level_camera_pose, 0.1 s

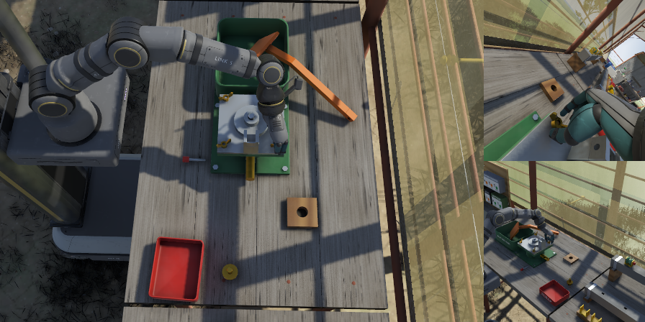R 92 1105 512, 0 100 0, 19 0 -98, 16, tips 13 20 105, 13 59 106, 5 36 62. Base. Camera 1224, 0 92 39, 100 0 0
R523776378500600500519500402016t500500500i500500500m500500500 B500500500

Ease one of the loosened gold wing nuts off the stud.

R523776378500600500519500402015t500501500i500499500
